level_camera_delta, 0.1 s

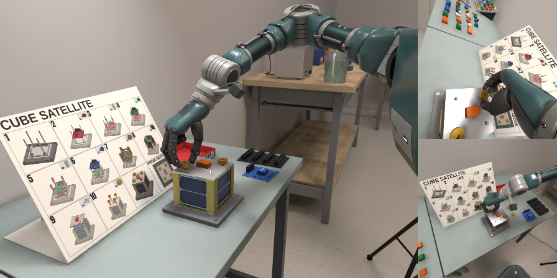R -58 293 738, 0 100 0, -88 0 -47, 22, tips 13 30 124, 23 66 125, 6 68 126, -10 43 56, -22 42 51. Base. Camera 420, 0 31 95, 100 1 0

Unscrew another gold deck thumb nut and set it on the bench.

R500499499500535500499t500500500i500499499m500501500r500500500l501499500 B500500500
